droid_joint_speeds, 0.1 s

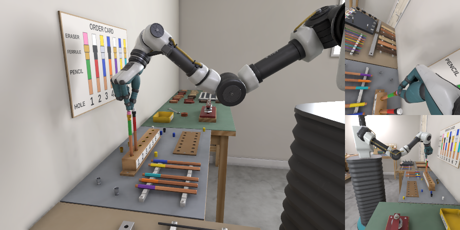R joints 49 17 81 40 -99 -31, 606 -282 1102, 1 2 -100, 78 63 2, 0, tips 15 40 125, 17 51 125, 6 45 65, -10 43 57, -22 42 52. Torso joints 439. Base. Camera 612 414 1254, -20 -95 -26, -98 21 -1

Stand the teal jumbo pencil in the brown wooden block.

[-0.37, 0.10, 0.29, 0.67, 0.04, -0.12, 1.00, -0.006, -0.064, 0.007, -0.010, 0.070, 0.015, 0.000, -0.006, 0.032, 0.000, -0.006, 0.020, 0.003, -0.005, 0.015, 0.000, 0.000, 0.000, 0.00]
